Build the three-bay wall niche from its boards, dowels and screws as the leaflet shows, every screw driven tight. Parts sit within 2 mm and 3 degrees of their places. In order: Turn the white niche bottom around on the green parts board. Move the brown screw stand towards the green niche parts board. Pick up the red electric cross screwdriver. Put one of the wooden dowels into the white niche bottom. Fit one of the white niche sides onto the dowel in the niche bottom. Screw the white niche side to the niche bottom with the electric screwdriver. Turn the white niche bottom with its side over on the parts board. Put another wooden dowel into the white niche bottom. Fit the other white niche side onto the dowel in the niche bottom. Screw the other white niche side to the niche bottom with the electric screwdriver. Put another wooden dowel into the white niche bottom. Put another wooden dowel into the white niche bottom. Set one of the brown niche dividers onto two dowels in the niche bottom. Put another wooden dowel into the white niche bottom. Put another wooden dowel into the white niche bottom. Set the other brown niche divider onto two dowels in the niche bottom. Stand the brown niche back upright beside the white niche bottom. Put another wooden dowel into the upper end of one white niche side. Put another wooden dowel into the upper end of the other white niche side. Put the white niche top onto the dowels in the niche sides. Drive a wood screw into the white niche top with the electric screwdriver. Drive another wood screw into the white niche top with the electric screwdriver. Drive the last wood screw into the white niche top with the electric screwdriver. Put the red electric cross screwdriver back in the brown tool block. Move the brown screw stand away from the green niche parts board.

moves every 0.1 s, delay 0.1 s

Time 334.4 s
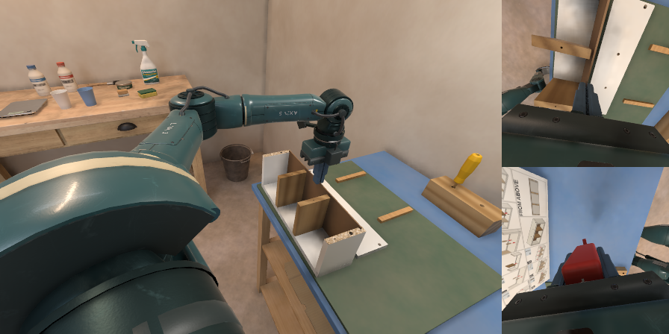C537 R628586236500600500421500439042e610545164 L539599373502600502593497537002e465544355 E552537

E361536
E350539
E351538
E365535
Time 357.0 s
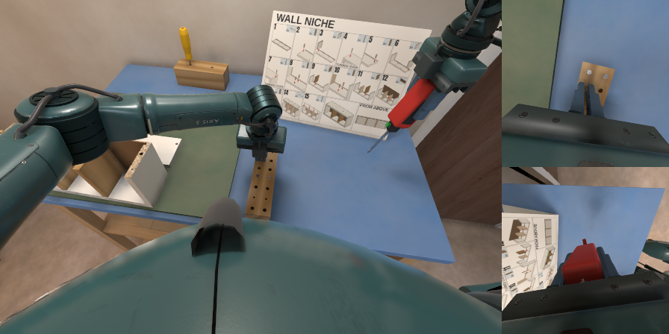C554 R586582350500600500510500400042e620539284 L505621348503598521599500484006e435553308 E494554

L500493500
L499484500
L496473499500501500500
L490462496500503500500
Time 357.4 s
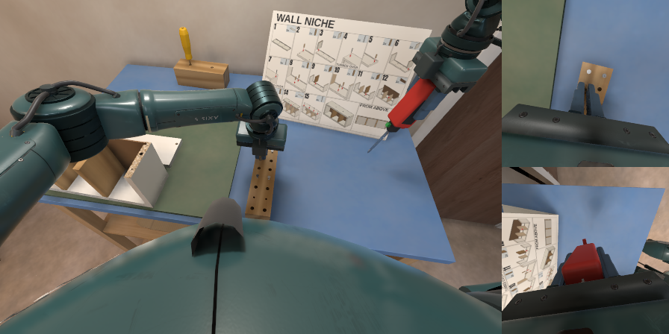C554 R586582350500600500510500400042e620539284 L505616348503598521599500484006e433549308 E494554

L480456494500506500500
L467456491499509500500
L457461488499511500500
L452467486499512500500
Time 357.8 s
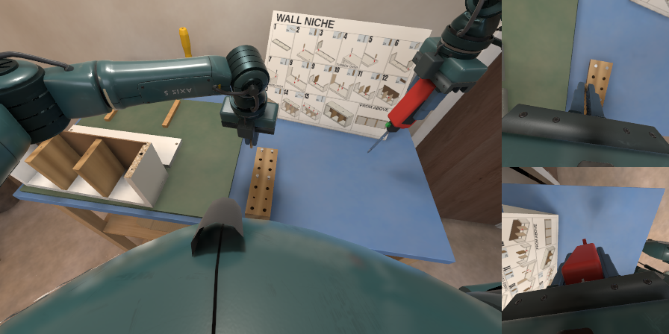C554 R586582350499600500510500400042e620539283 L496600346505598521597500476006e423542308 E494554

L448472485499512500500
L446477485499511500500
L444481484499510501500e449489470
L442485484499509501500e452491466
